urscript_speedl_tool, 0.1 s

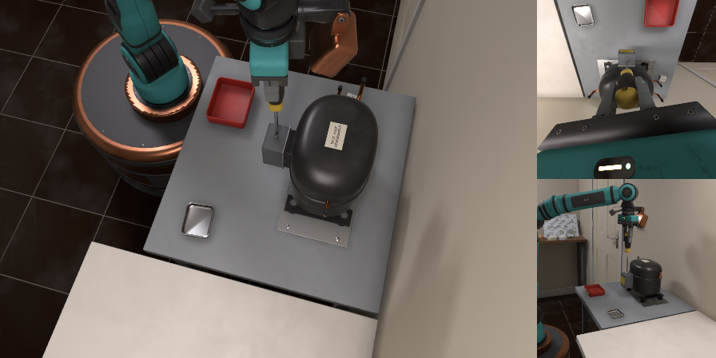R -8 547 370, 1 100 0, 2 0 100, 31. Camera 864, -2 93 37, 100 3 0

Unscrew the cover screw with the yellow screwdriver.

speedl(in_tool([-0.004, 0.013, -0.003, 0.03, 0.04, 2.03]), a=5)
rq_move(205)
